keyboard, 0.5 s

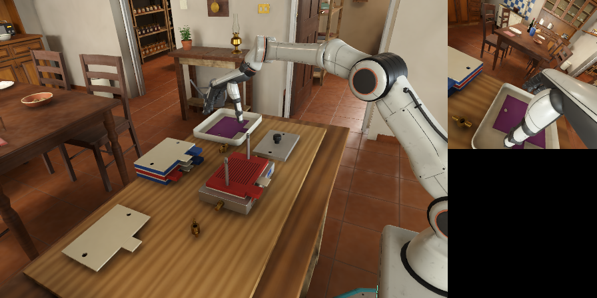R -29 467 1034, -12 98 -13, -85 -4 53, 136, tips 21 -13 176, 29 146 178, 5 147 178, -18 147 173, -39 145 147. Base. Camera 566, -3 52 85, 100 5 0

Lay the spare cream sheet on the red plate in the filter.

> a51 r6 s94
